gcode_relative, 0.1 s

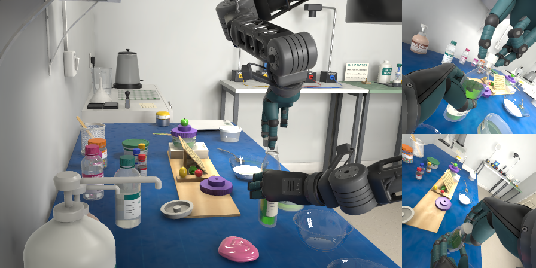R 296 39 194, 0 0 -100, -21 -98 0, 23, tips 14 23 124, 24 61 125, 7 61 125, -10 43 55. L 291 43 89, -4 -89 -46, -99 9 -10, 33, tips 16 -23 124, 21 -71 125, 4 -71 125, -12 -70 121. Base. Camera 584 889 433, -15 -96 -25, -99 14 3

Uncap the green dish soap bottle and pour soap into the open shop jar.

T1 G91 G1 X0.0 Y0.0 Z0.0 A0.0 B0.0 C0.0 S7.8
T1 M100 (thumb) -0.4 -0.9 0.0
T2 G91 G1 X0.0 Y0.0 Z0.0 A0.0 B0.0 C0.0 S18.0
